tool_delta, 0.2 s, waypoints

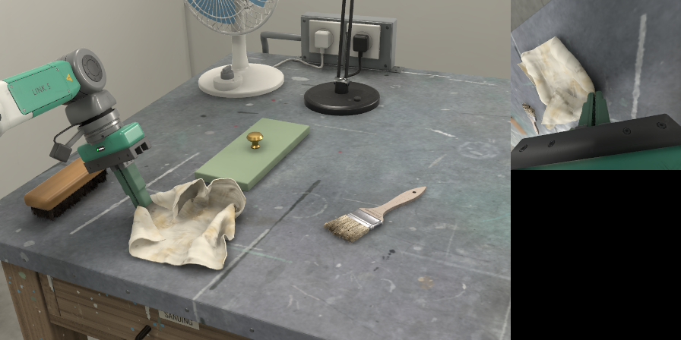R -216 537 916, 38 91 -19, -81 42 41, 2. Base. Camera 563, -2 47 88, 100 5 0

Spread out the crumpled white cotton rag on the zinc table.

R501507501502500500498
